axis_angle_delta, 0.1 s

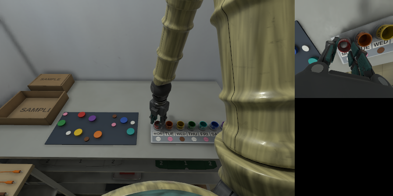R 508 -270 65, 0 0 -100, -87 -49 0, 37. Base. Head -24 42. Camera 126 -35 639, 67 -31 -67, -41 -91 0

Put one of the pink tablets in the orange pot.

position: 0.0 0.0 0.7; rotation: 0.40 -0.85 0.34 0.1; gripper: 3.7
base: 0.0 0.0 0.0
head: 0.2 0.0
